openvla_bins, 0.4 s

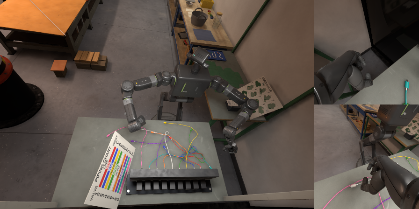R -167 139 1179, -40 30 86, 69 -52 50, 14, tips 17 27 107, 17 68 108, 6 43 74, -10 40 66, -21 38 59. L 572 394 1178, -32 76 56, -94 -33 -9, 14, tips 17 -27 106, 17 -68 108, 6 -44 74, -10 -41 66, -21 -39 60. Base. Camera 2057, 15 -56 -81

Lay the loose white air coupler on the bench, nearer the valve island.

124 145 153 137 100 86 37 128 128 128 128 128 128 128 128 128 128 128 128 128 128 128 128 128 128 128 128 128 38 128 128 128 128 128 128 128 128 128 128 128 128 128 128 128 128 128 128
